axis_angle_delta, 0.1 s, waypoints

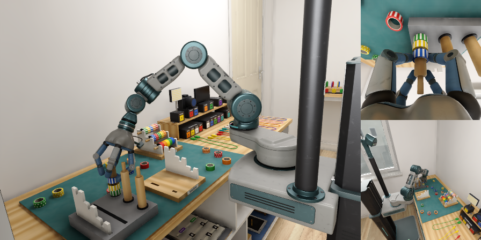R 515 355 912, -1 59 -81, -71 57 41, 41, tips 0 -37 157, 36 0 157, 0 24 153, -23 0 153. Base. Camera -181 799 1294, 61 -75 -26, -78 -62 -7

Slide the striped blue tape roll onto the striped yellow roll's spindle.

position: 0.0 0.0 -0.8; rotation: 0.19 -0.61 0.77 0.4; gripper: 2.7; thumb: 0.0 0.5 -0.1; index: -1.1 -0.1 -0.3; middle: 0.0 -0.1 0.0; ring: 0.1 0.0 -0.1
base: 0.0 0.0 0.0
